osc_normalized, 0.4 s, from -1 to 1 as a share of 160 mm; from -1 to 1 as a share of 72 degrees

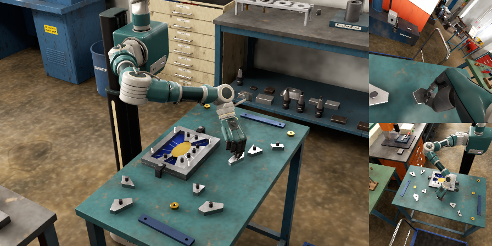R 601 -247 66, 0 0 -100, 77 -63 0, 1, tips 15 35 125, 16 58 126, 7 44 63, -10 42 56, -22 42 51. Base. Camera 1051 -1426 993, -42 74 -53, 88 48 -3

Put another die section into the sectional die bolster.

[-0.256, -0.068, 0.152, -0.003, 0.002, -0.420, 1.00, 0.000, 0.000, 0.000, 0.000, 0.000, 0.000, 0.000, 0.000, 0.000, 0.000, 0.000, 0.000, 0.000, 0.000, 0.000, 0.000, 0.000, 0.000]
